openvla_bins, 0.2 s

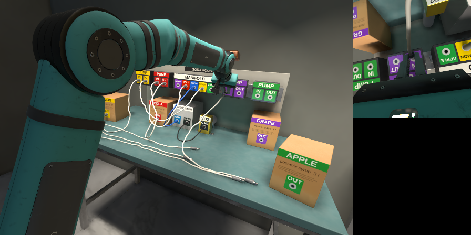R 254 -134 901, 33 41 85, -88 -19 43, 13. Base. Camera 1198, 6 -95 -31

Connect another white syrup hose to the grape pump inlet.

131 127 133 129 128 127 1 128 128 128
